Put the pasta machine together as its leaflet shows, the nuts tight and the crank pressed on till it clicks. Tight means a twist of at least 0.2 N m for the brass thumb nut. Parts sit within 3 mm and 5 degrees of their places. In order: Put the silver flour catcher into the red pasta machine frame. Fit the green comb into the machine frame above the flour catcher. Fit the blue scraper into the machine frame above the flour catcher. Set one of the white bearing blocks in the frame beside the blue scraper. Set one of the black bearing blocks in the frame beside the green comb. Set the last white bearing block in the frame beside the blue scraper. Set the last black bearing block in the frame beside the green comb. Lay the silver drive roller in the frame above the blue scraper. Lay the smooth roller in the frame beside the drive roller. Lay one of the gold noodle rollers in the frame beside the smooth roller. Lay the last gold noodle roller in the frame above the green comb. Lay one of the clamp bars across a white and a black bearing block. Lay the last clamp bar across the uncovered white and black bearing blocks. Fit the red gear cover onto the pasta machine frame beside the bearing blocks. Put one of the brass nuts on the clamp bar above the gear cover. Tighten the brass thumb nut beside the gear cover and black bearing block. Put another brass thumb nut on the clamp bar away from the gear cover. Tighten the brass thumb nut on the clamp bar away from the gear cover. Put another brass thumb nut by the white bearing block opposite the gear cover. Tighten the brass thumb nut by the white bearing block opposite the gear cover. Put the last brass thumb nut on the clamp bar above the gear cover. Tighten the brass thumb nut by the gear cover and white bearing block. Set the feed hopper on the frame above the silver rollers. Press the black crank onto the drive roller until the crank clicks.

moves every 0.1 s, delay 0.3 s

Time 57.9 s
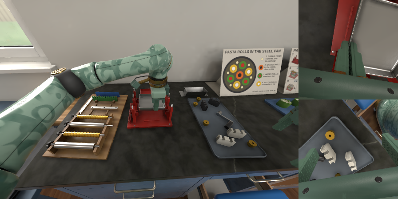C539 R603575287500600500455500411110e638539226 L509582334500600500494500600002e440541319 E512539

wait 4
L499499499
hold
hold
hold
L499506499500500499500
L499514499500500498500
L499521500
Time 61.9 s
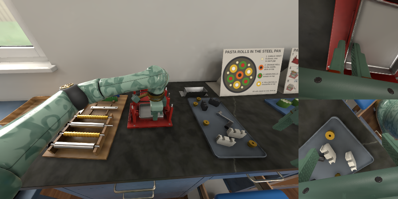C539 R603575287500600500455500411110e638539226 L508596334501600500494500600014e438552318 E512539

L489493547500501500500
L487497552
L485498553501501500500
L481498552501501500500
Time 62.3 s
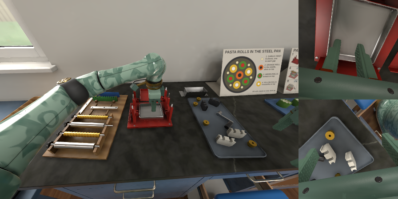C539 R603575287500600500455500411110e638539226 L504590351501600499496501600026e440548319 E512539

L478498550501502500500
L472498547
L467498542501502501500
L459498534
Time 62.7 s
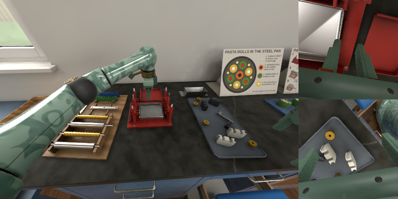C539 R603575287500600500455500411110e638539226 L497589370501600499498501600026e448547319 E512539

L453498524502502501500
L447497513
L445498502501501500500
L445498494500501500500
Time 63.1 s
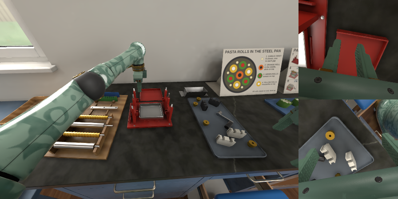C539 R603575287500600500455500411110e638539227 L478588385501600499501501600026e453542318 E512539

L446498488500502500500
L448498483
L448498480500501501500
L452498480
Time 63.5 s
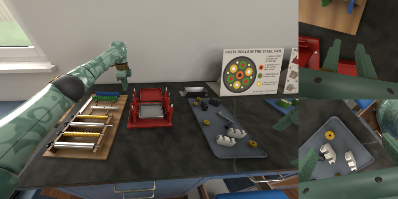C539 R603575287500600500455500411110e638539226 L458587383501600500502500600026e430547318 E512539

L459499482499501500500
L468500485
L478499490
L488499494
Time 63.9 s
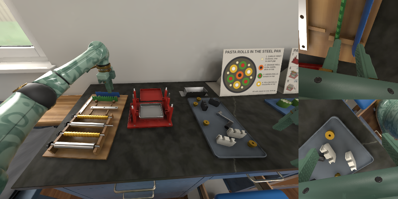C539 R603575287500600500455500411110e638539227 L438587375500600501504499600026e409550311 E512539

L495500497
L499500499
hold
hold
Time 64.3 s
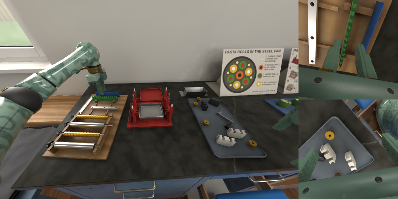C539 R603575287500600500455500411110e638539226 L432587372500600500504500600026e404550309 E512539

L500501499
L500506498
L500513498
L500519498500501500500
L500522499
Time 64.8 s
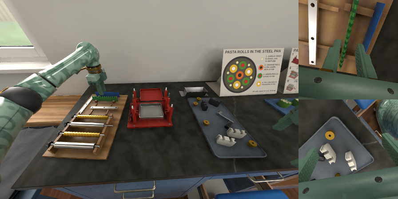C539 R603575287500600500455500411110e638539227 L432588372500600500504500600026e404551308 E512539

L500519499
L500513499
L500506499
hold
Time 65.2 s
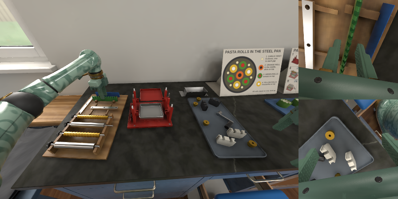C539 R603575287500600500455500411110e638539226 L432596372500600499505501600026e403555307 E512539

L500500500
L500500500500500500474
hold
hold
hold
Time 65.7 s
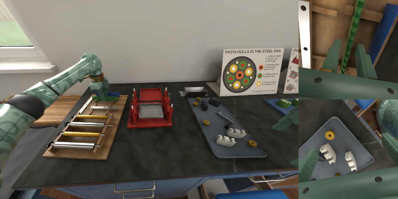C539 R603575287500600500455500411110e638539226 L432598372500600500505500600026e403556307 E512539

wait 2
L500489499
L501479499
L507468495
L515463491500499500500
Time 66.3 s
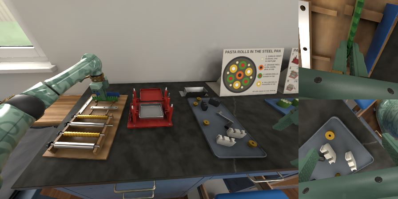C539 R603575287500600500455500411110e638539226 L432597371500600500505500600007e403555307 E512539

L525461486
L534463482500499500500
L538463480500498500500
L538464479499498500500
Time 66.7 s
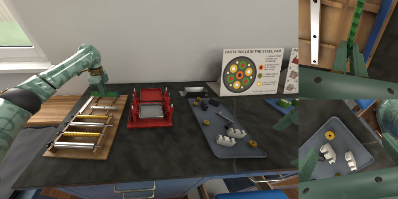C539 R603575287500600500455500411110e638539227 L437584369500600500504500600007e403547309 E512539

L540466478499498500500
L542470477
L545478476500498500500
L548486475
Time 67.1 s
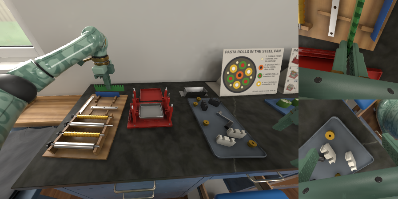C539 R603575287500600500455500411110e638539227 L452569361500600500502500600007e408536311 E512539

L549493474499498499500
L549497474499498499500e527493508
L549499474500498500500e530496508
L549500474500498500500
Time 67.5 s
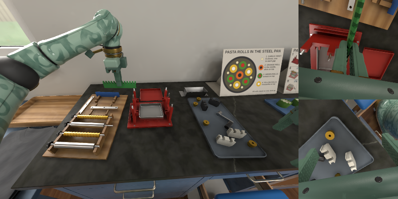C539 R603575287500600500455500411110e638539227 L474561350500600500498500600007e417528313 E512539

L547501475500498499500
L543506476500498499500
L530518483
L516529491
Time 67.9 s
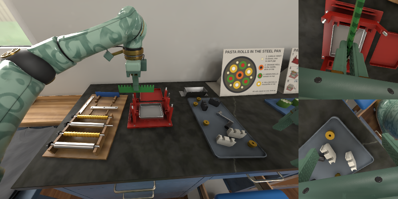C539 R603575287500600500455500411110e638539227 L492561341499600500496500600007e430525316 E512539

L505535497
L501534499
L500527500
L500518500
